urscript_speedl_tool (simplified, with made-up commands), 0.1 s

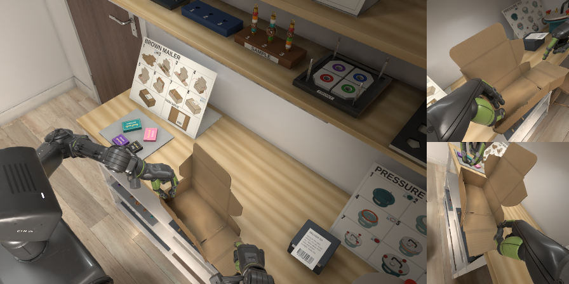R 84 1013 386, -6 99 9, 3 -9 100, 0, tips 32 78 94, 29 110 122, 5 40 64, -10 37 59, -22 37 55. L -149 954 604, 16 97 -19, -89 6 -45, 4, tips 15 -35 124, 24 -55 126, 6 -54 125, -10 -40 66, -22 -39 60. Base. Camera 1876, 0 75 66, 100 0 0

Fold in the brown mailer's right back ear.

right: speedl(in_tool([0.000, 0.000, 0.000, 0.00, 0.00, 0.00]), a=5)
right: rq_move(255)
right: set_thumb([0.000, 0.000, 0.000])
right: set_index([0.000, 0.000, 0.000])
right: set_middle([0.000, 0.000, 0.000])
right: set_ring([0.000, 0.000, 0.000])
right: set_little([0.000, 0.000, 0.000])
left: speedl(in_tool([0.094, -0.152, 0.089, 0.01, -0.31, -0.07]), a=5)
left: rq_move(255)
left: set_thumb([0.000, -0.012, 0.000])
left: set_index([0.000, 0.000, 0.000])
left: set_middle([0.000, 0.000, 0.000])
left: set_ring([0.000, 0.000, 0.000])
left: set_little([0.000, 0.000, 0.000])
set_base([0.000, 0.000, 0.00])
